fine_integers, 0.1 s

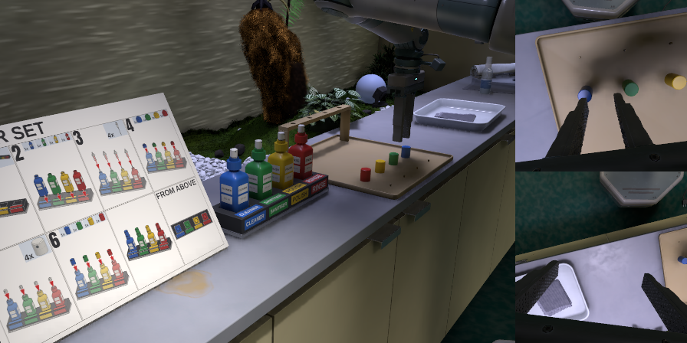R 481 -262 309, 0 0 -100, 14 99 0, 128. L 530 61 71, 0 0 -100, -24 97 0, 40. Base. Camera -354 1265 458, 74 -60 -32, -63 -78 1
48089,-26217,30882,-2136,-31308,16,12800,53026,6100,7115,3858,-31141,-41,3989,0,0,0

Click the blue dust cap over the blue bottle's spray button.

48081,-26199,30884,-2136,-31306,12,12800,53129,3310,6126,3856,-31189,86,3989,-14,12,1
